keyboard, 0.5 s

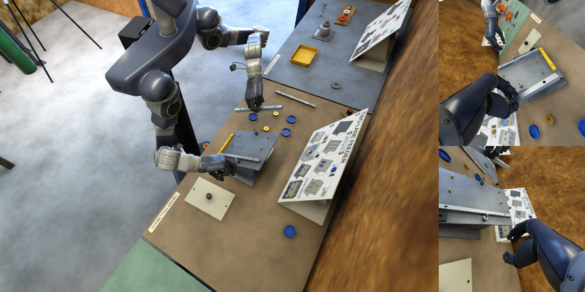R -52 826 385, 42 87 -26, 86 -30 41, 31, tips 15 24 125, 24 70 126, 6 69 126, -10 41 66, -22 39 60. L 91 817 703, 33 92 -22, 37 9 92, 7, tips 15 -35 124, 24 -57 126, 7 -57 125, -10 -43 56, -22 -42 51. Base. Camera 1008, -8 84 53, 100 10 0

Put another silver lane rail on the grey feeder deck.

R> s1 x1 L> a64 f14 s98 k1 e7 l6 x7
